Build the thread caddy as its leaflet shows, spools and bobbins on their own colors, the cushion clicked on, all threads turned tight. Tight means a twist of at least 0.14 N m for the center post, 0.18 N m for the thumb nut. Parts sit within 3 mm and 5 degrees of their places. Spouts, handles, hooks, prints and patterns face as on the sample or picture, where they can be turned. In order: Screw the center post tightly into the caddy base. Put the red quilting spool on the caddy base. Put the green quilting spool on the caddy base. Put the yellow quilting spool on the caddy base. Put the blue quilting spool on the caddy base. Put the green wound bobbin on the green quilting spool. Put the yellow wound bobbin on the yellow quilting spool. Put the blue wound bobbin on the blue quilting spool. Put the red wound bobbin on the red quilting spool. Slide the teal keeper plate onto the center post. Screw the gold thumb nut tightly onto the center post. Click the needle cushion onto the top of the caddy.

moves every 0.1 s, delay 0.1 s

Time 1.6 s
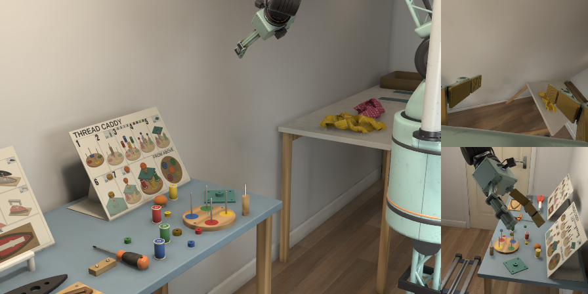C517 R535557768483549586582460540176e593408677

hold
B500495500
B500483500
B501468499
B501457499
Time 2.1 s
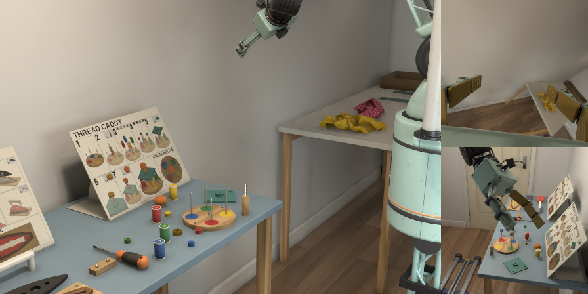C517 R537557772483549586583459539176e594408679

B500453499
B500458500
B501470500
B501487500
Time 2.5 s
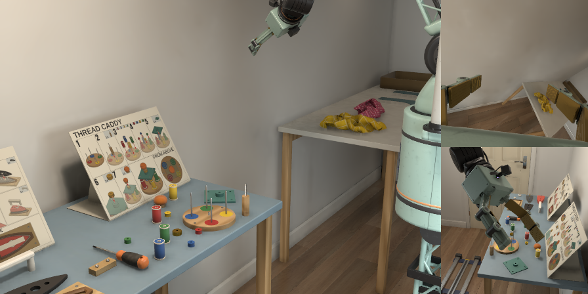C517 R549557788483549586583460540176e606408694

hold
hold
hold
hold
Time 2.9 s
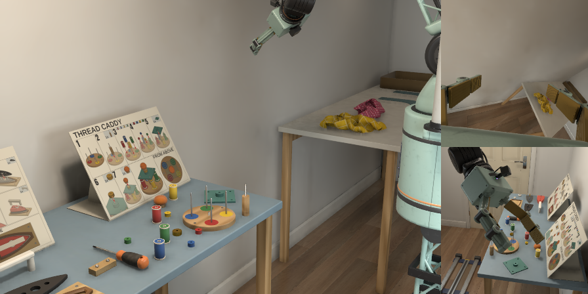C517 R549557788483549586583460540176e608408697

hold
R498506489498501499460
R495514478496503498460
R491522463493506497460
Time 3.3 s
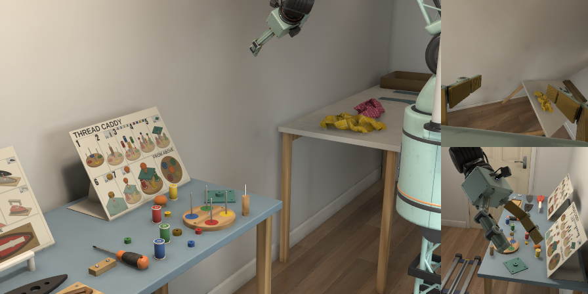C517 R549559786484551585583460539175e607408696

R489529455489508496460
R488532449486508496460
R487532447485508497460
R488533447485508497460
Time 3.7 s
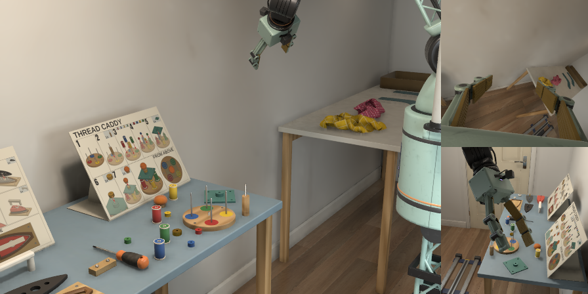C517 R544571766496563578585461536120e598411689

R488534447484508497460
R488533448484507498460
R488533448484507499460
R488533447484507499473
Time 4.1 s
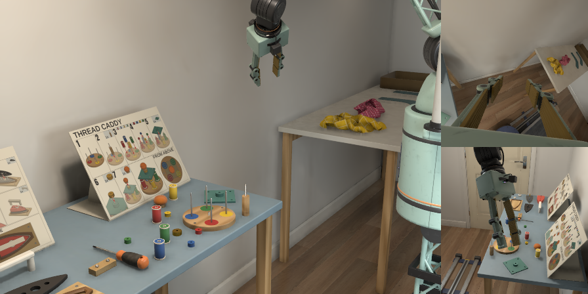C517 R539585744506576564588465533062e589415682

R487533447483507500500
R487532448484507501500
R488532448484507502500
R487533447484507502500
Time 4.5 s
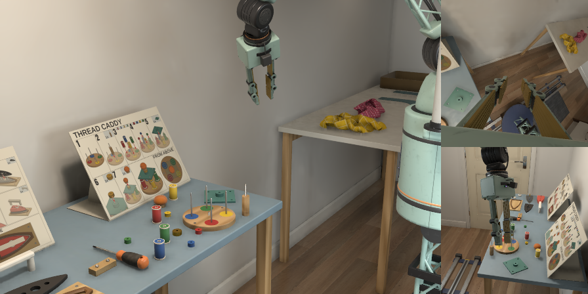C517 R534598721512587548591471530043e580420677

R488532448485507503500
R488532448485507503500
R488532447485507504500
R488532447486507505500
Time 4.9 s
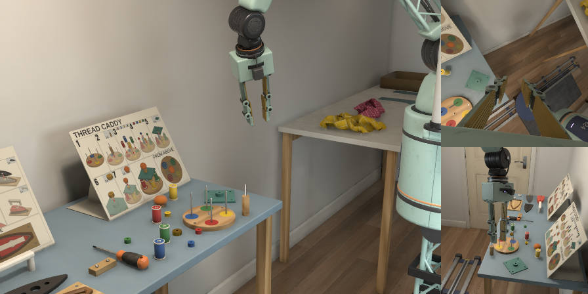C517 R528614696513595528595480523043e570428671

R488532447487507505500
R488532447487508505500
R487532448488508506500
R487531450489507506500
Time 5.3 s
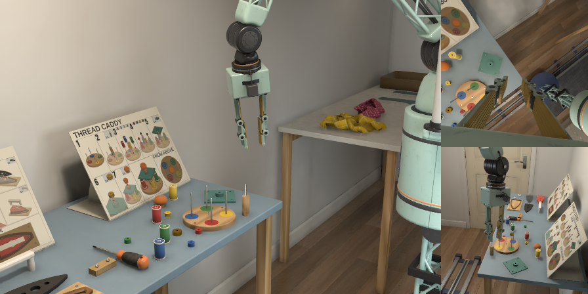C517 R523626676510598515598488516043e563433666

R489530450490507506500
R489527457491507506500
R492522465493506505500
R495514476494503504500
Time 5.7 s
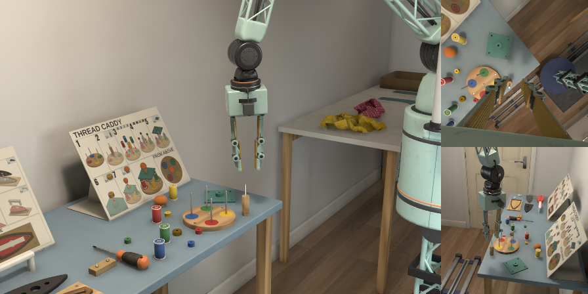C517 R518638656503600505600496507043e555441657

R497509485496501503500
R498504492497501502500
R499503496
hold
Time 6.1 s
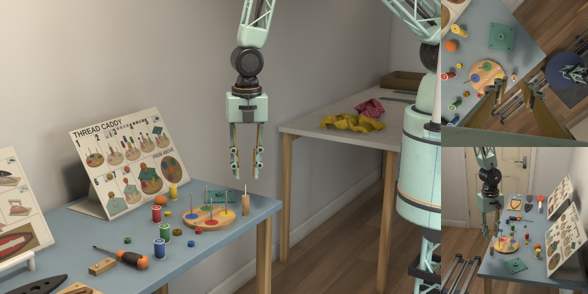C517 R517641650500600501600500504043e553444654

R500500500
hold
hold
R500511500
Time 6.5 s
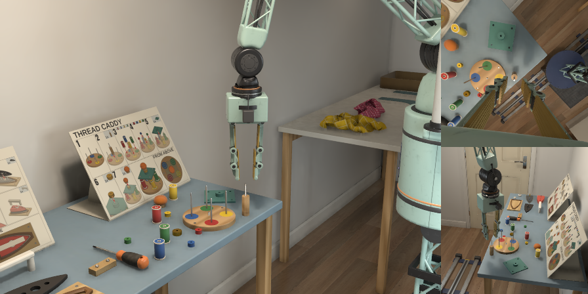C517 R517641650500600500600500504043e553444654

R500523501
R499533501
R499535501
R500531500
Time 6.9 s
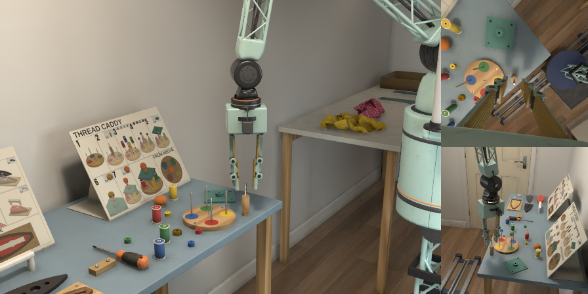C517 R517652651501600500600499504043e547451654

R500524500
R500515500
R500510500
R500505500
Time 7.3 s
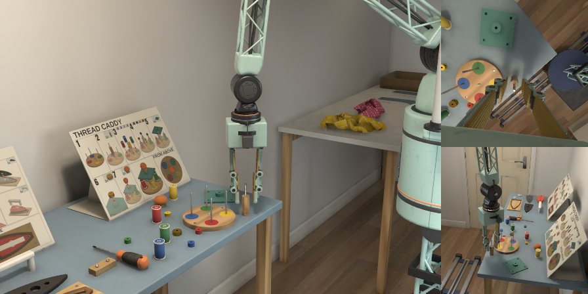C517 R517662651500600500600500504043e539461653

R501501500500500500500
hold
R500500500500500500460
R500500500500500500460
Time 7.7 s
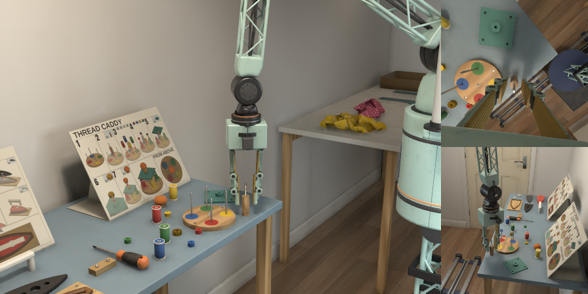C517 R517662651500600500600500504043e539462653

R500500500500500500460
R500500500500500500465
hold
hold
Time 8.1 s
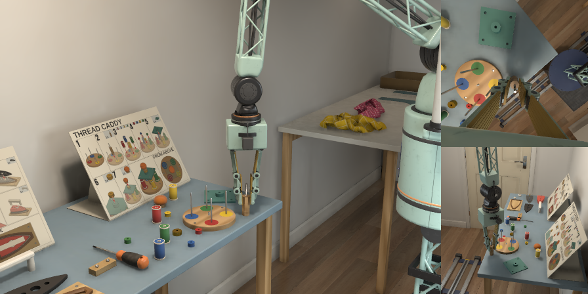C517 R517662651500600500600500504024e539462653

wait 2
R500488500
R499475500500499500500
R499460500500496500500
R498454499500490499500
R492456497500480499500
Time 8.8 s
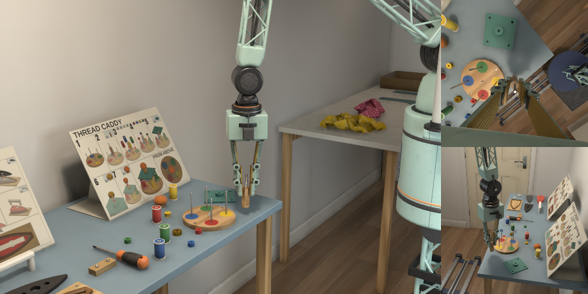C517 R516650651499600500600501509024e549449654

R485464495500471499500
R476476493500466499500
R472486491500466499500
R470494491500466500500
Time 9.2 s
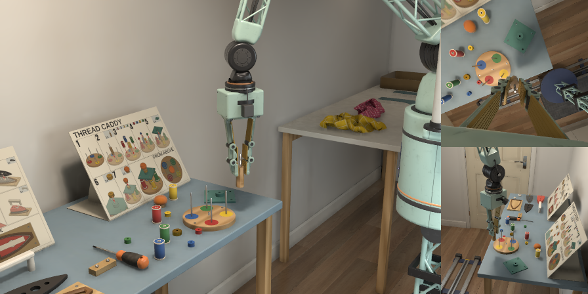C517 R511636649501600500590500545024e554443654

R470499491499466501500
R470501490499467502500
R469504490499467502500
R472516490500467501500
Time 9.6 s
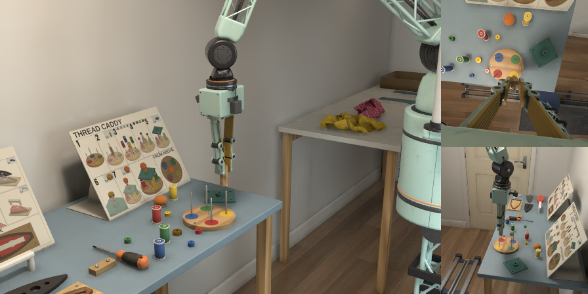C517 R498635645501600500556499583024e551446652

R477528492500469501500
R487536496499479502500
R496536499499491502500
R500526501499498502500
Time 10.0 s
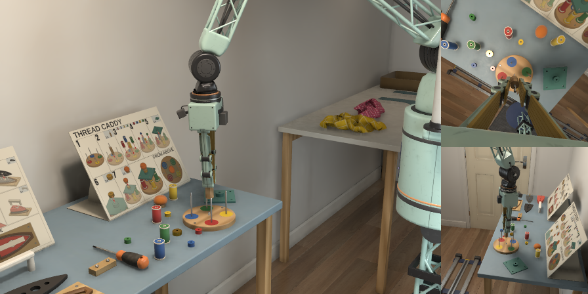C517 R488645641502600501517499599024e543457649

R500517500
R501508500500500501500
R501505500
hold
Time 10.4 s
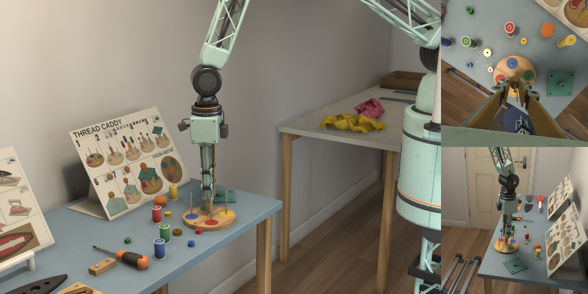C517 R488654642501600500515500599024e539463649

hold
hold
R499501500
R499503500
R500505500
